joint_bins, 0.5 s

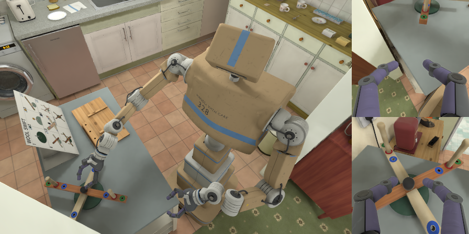R joints 42 27 -35 69 -19 -41 143, 665 -311 139, 81 2 -59, 2 -100 0, 45, tips 0 -31 146, 0 30 146. L joints 24 18 -29 105 -53 -47 142, 464 61 131, 55 -54 -64, -70 -71 0, 45, tips 0 31 146, 0 -30 146. Torso joints 611. Base. Camera 628 233 1100, -45 -40 -80, -67 74 1

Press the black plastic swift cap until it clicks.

145 127 152 135 91 109 135 91 128 128 128 128 128 128 128 128 128 128 128 128 128 91 128 128 128 128 128 128 128 128 128 128
